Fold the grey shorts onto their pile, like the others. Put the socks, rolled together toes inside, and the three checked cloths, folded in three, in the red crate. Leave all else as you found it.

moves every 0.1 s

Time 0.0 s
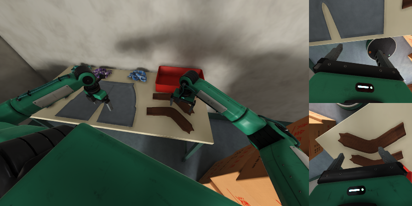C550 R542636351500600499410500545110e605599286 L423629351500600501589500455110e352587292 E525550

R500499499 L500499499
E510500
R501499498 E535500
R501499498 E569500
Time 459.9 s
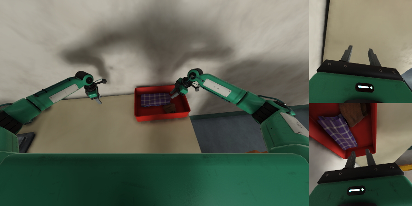C555 R532651372448585501499500400032e622601302 L397663372499600500534500406051e356593289 E500554

B498514502
R498498498500500500500 B497521502
B496529503
B495536504
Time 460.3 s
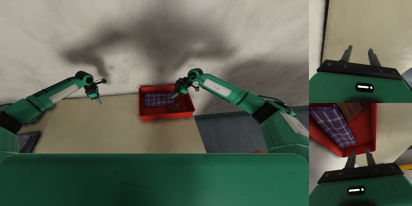C555 R531651372448585501499500400032e624601302 L397663372499600500534500406051e358593289 E500554

B494542505
B494547505
B493553506
B492558507
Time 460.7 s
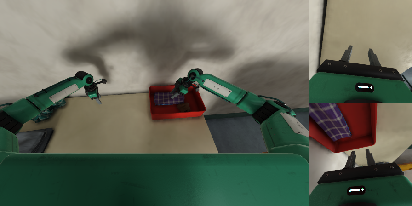C555 R531651372448585501499500400032e625601302 L397663372499600500534500406051e359593290 E500554

R499499499 B491562507
R499499498500500500500 B491565507
B491568508
R500499499 B491570508
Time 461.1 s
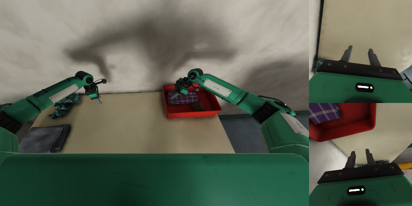C555 R532651372448585501499500400032e627601302 L397663372499600500534500406051e360593290 E500554

B490572508
B490572508
B490571509
B490570508
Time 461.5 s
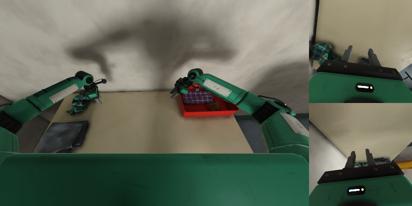C555 R532651372448585501499500400032e627601302 L397663372500600500534500406051e361593290 E500554

B490568508
B491565507
B492561507
B492558507
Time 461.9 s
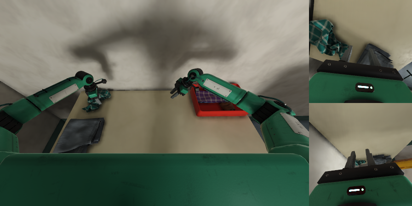C555 R532651372448585501499500400032e627601302 L398663372500600500534500406051e361593290 E500554

B493553507
B494547505
B494541504
L503498499500500500500 B495535504
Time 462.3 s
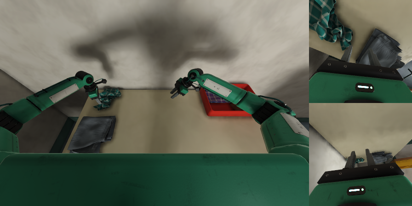C555 R532651372448585501499500400032e626601302 L398663372500600500534500406051e360593290 E500554

B496528504
B497521503
B498514501
hold
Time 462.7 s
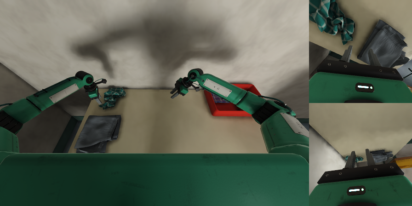C555 R533651372448585501499500400032e624601302 L398663372500600500534500406051e358593289 E500554

hold
hold
hold
hold
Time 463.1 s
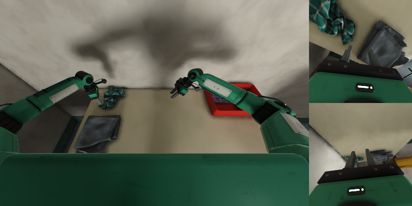C555 R532651372448585501498500400032e622601302 L397663372500600500534500406051e356593289 E500554

L498500499
hold
hold
hold
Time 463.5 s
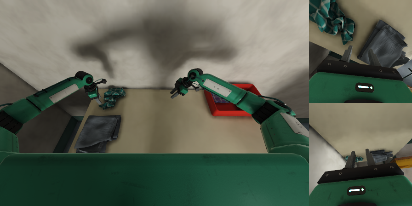C555 R532651372448585501499500400032e623601302 L397663372500600500534500406051e357593289 E500554

L498501501500501501500
L493505503500503502500
L486512508499505503500
L480518512499507504497
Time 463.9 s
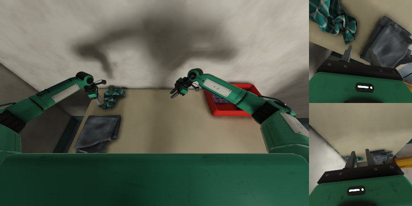C555 R532651372448585501499500400032e623601302 L393667375497600499529500404051e358594291 E500554

L477523515499508505500
L476527516499509506500
L477529515499510506500
L479531514500511506500
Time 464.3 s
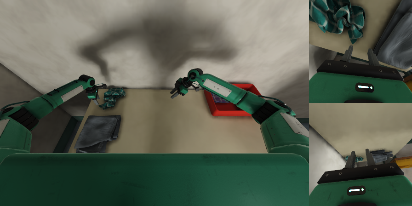C555 R532651372448585501499500400032e623601302 L384678381490599498517500401048e364598296 E500554

L482533514500510506500
L485534513500509505500
L488532511500508504500
L490528509501506504500
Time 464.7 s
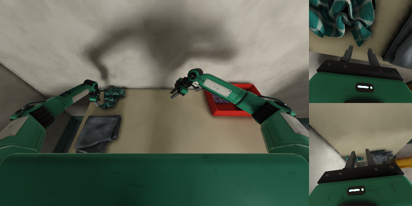C555 R532651372448585501499500400032e623601302 L376694388482598499502499400048e373604302 E500554

L494520506501504503500
L498512502501503502500
L500504500
L500500499
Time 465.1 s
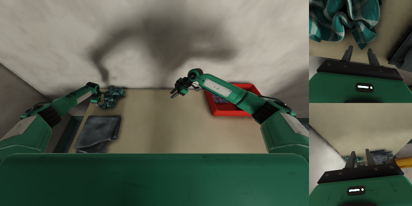C555 R532651372448585501499500400032e623601301 L375699390480598501499500400048e378607304 E500554

L500498499500500500500
hold
L501499499
L502504498
L502509497
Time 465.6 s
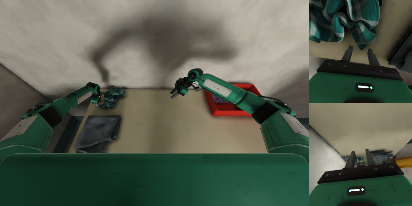C555 R532651372448585501499500400032e623601302 L375701390480598500499500400048e379607305 E500554

L502511497
L503511497
L503511497
L502510497
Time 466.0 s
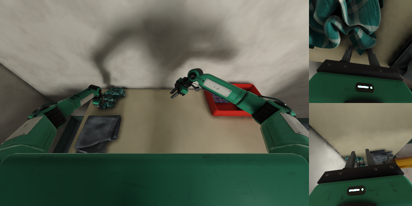C555 R532651372448585501499500400032e623601302 L376706389480598500499500400048e382610305 E500554

L502505498
L501503497
hold
hold
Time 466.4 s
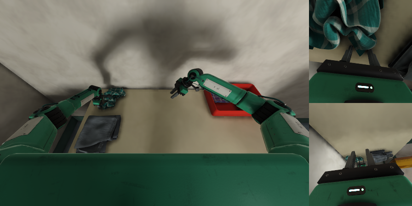C555 R532651372448585501499500400032e622601302 L376706389480598501499501400048e382610305 E500554

L501503498499500500490
hold
L500502498
hold
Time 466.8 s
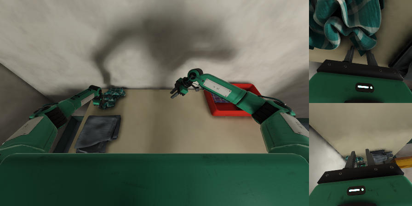C555 R532651372448585501499500400032e622601302 L376706389480598501499501400038e382610305 E500554

L500502497499500500490
L500502497499500500490
hold
hold
L500502498499500500493
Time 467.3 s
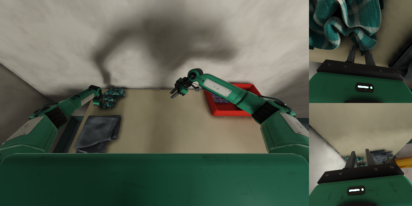C555 R532651372448585501499500400032e622601302 L376706389480598501499501400022e382610305 E500554

hold
hold
L499502497
L499502497500500500492
hold
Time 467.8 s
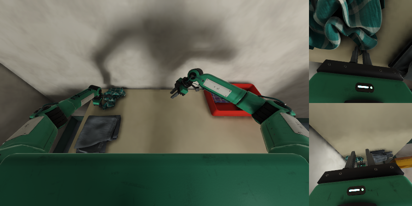C555 R532651372448585501499500400032e622601302 L376706389480598501499501400014e382610305 E500554

hold
hold
L499501498499500500494
hold
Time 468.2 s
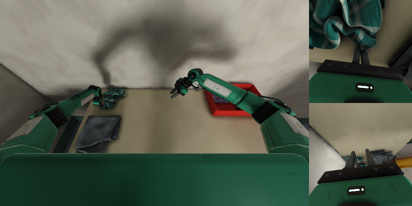C555 R532651372448585501499500400032e622601302 L376706389480598500499500400006e382610306 E500554

L500501498500500500503
hold
L500501498500500500495
hold
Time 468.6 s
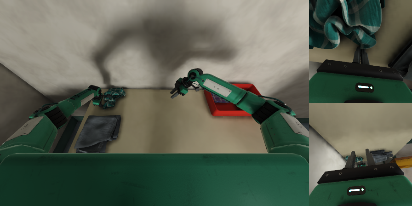C555 R532651372448585501499500400032e622601302 L376706389480598501499500400003e382610305 E500554

L500501499
hold
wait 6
L500498499
L501495499
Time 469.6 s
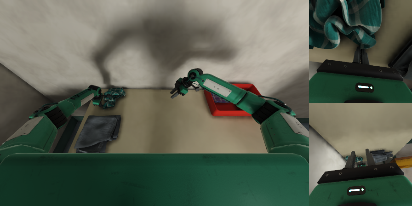C555 R532651372448585501499500400032e623601302 L376706389480598500499500400003e382610305 E500554

L502489499e496493502
L503482499500500499500
L504478498500500498500
L506477499500500497500
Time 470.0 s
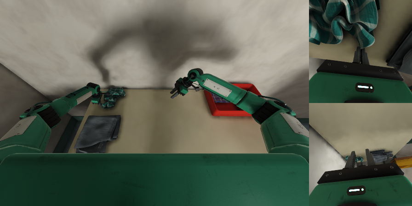C555 R532651372448585501499500400032e623601302 L377699389482598501499500400003e378606304 E500554

L507477500500500497500
L508478500500500497500
L507480499500500497500
L506482500500500497500
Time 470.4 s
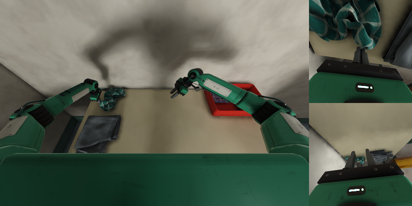C555 R532651372448585501499500400032e623601302 L380690389486599501499501400003e373603302 E500554

L505486500
L504491499500500499500
L503495499
hold
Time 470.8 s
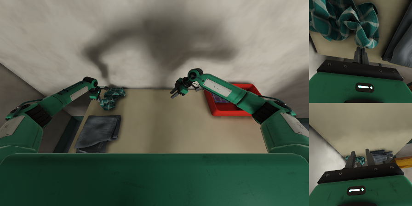C555 R532651372448585501499500400032e623601302 L381687389488599501498500400003e372601302 E500554

L500499499
hold
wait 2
R501499498 L502495500
R502498498 L503489501500500499500
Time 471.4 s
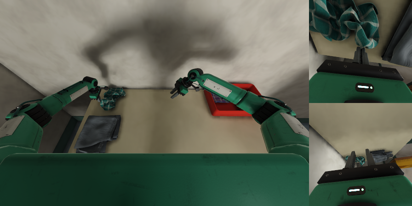C555 R532651372448585501499500400032e623601302 L382687390488599501498500400003e372601302 E500554

R503498498500500501500 L505481503
R504497497500500502500 L508474505500500498500
R504496496500501502500 L511468507
R505496496500501502500 L512464507499499498500
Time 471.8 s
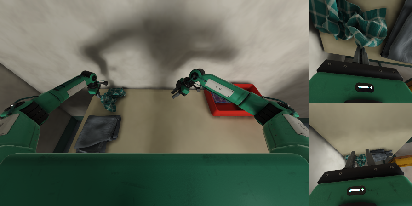C555 R533650371446584501498500400032e624601300 L385675392490600501499500400003e371598303 E500554

R505496495500500503500 L514462507499499498500e502485509
R505497495500500503500 L515463506500500497500e500485507
R504497495500501502500 L515464504
R504497495500501502500 L516465502500500498500
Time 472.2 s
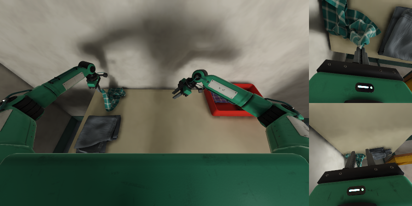C555 R535649369443582502497500400032e627601297 L391659395493600500499500400003e369592305 E500554

R503496495500501503500 L517465501500500498500
R503497495500500503500 L519466499500500498500
R503497495501500503500 L520466499
R503497495501501503500 L521467499499500499500
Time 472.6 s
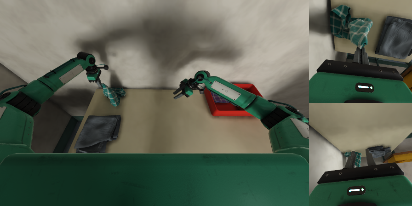C555 R536648367439579503496500400032e629601295 L399645395496600500499500400003e369588306 E500554

R503497495500501503500 L523467499499500498500
R502497495500501504500 L524467499
R502497494500501504500 L525468500500500499500e508489511
R502497494500501503500 L525468499500500499500e508488511
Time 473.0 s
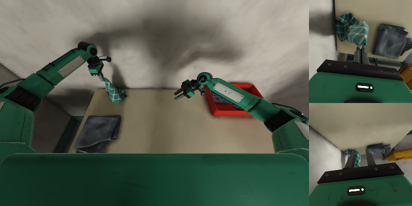C555 R537647365435576504495500400032e631602292 L410631395498600500499500400003e371583310 E500554

R502497495500500503500 L525468499500500498500e509489511
R502497495500500503500 L526469499
R502498494500501503500 L526470499500500499500
R502498494500501503500 L526471498
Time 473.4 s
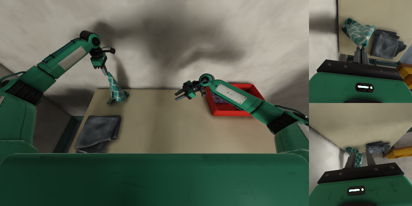C555 R538646364433574504494500400032e633602289 L419620395499600500499500400003e374579314 E500554

R502497495500500503500 L527471497500500499500
R502496495500500503500 L528471495
R502497495501501503500 L529471493500500499500
R502497495500501504500 L530472491e511484511
